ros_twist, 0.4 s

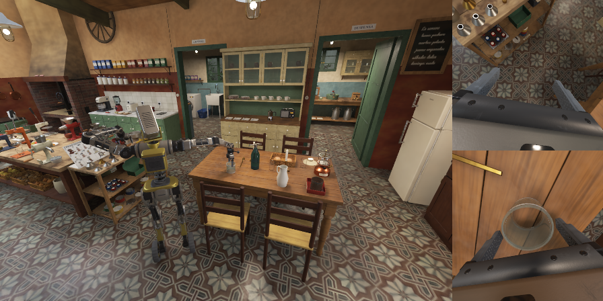R 215 -715 102, 0 0 -100, -100 1 0, 110. L 456 319 398, 53 0 -85, -1 -100 0, 110. Base. Camera -1531 -219 1084, 88 -23 -41, -26 -96 -3

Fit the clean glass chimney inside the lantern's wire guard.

right_twist: {linear: {x: 0.000, y: -0.001, z: 0.001}, angular: {x: 0.00, y: 0.00, z: 0.00}}
right_gripper: {position: 0.091}
left_twist: {linear: {x: 0.000, y: 0.000, z: 0.000}, angular: {x: 0.00, y: 0.00, z: 0.00}}
left_gripper: {position: 0.110}
cmd_vel: {linear: {x: 0.000, y: 0.000}, angular: {z: 0.000}}
